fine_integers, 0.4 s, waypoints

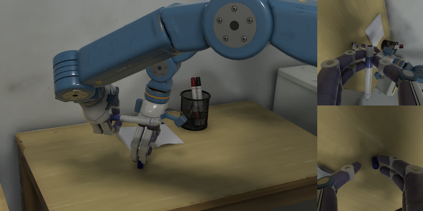R 682 -147 784, 16 3 -99, 2 100 4, 31, tips 0 -25 145, 12 22 146, -12 25 147. L 711 -32 923, 4 -79 -61, 5 -61 79, 8, tips 0 11 145, 12 -14 146, -12 -14 146. Camera 299 863 1330, 31 -88 -36, -94 -34 4
68182,-14742,78441,326,29810,509,3130,0,-2492,14512,1152,2222,14628,-1151,2475,14657,71092,-3180,92299,22314,806,140,842,0,1131,14481,1151,-1429,14603,-1152,-1413,14588

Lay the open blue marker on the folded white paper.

65389,-10397,92841,-215,30115,5748,3227,0,-2530,14505,1151,2333,14620,-1152,2407,14653,71085,-3186,92346,22308,810,151,0,0,-478,13679,1152,44,14015,-1152,-35,14011
